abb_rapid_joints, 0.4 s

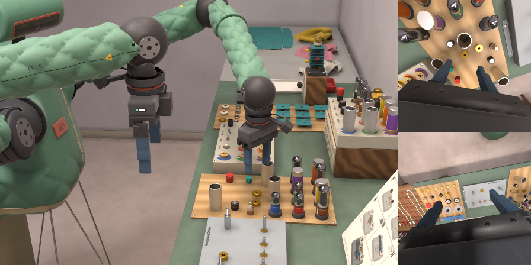R joints 15 118 5 116 124 -96 25, 508 -540 346, 0 0 -100, 0 100 0, 110. L joints 112 14 -108 97 -70 76 34, 720 -133 99, 0 1 -100, -69 -73 -1, 60. Torso joints 488. Base. Camera 675 -1409 793, -8 90 -42, 100 7 -3
T_ROB_R: MoveAbsJ [15.2,118.2,5.1,116.2,123.8,-95.6,25.4], vmax, fine, tool0;
T_ROB_R: g_MoveTo 110.0;
T_ROB_L: MoveAbsJ [112.3,13.9,-108.2,97.1,-70.1,75.6,33.9], vmax, fine, tool0;
T_ROB_L: g_MoveTo 59.8;
Set_torso [487.9];
Set_base [0.0,0.0,0.0];

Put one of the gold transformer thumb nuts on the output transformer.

T_ROB_R: MoveAbsJ [15.3,118.1,5.0,116.2,123.7,-95.6,25.3], vmax, fine, tool0;
T_ROB_L: MoveAbsJ [112.0,13.8,-108.4,97.1,-70.5,75.2,34.0], vmax, fine, tool0;
